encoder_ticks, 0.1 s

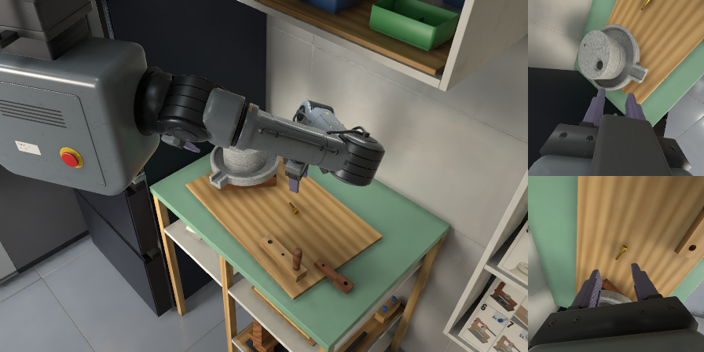R joints 30 70 -53 107 -61 -26 32, 408 -390 159, 20 3 -98, -97 17 -19, 54. L joints 23 17 -59 117 -43 -77 5, 394 -72 248, 53 -33 -78, -79 14 -59, 38. Torso joints 689. Base. Camera -619 -580 1125, 71 21 -67, 29 -96 1
2384,2844,1441,3264,1350,1747,2408,54,2314,2237,1382,3375,1559,1172,2107,38,689,0,0,2048

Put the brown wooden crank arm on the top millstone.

2318,2922,1432,3287,1416,1769,2415,54,2329,2257,1356,3393,1575,1187,2112,38,689,0,0,2048
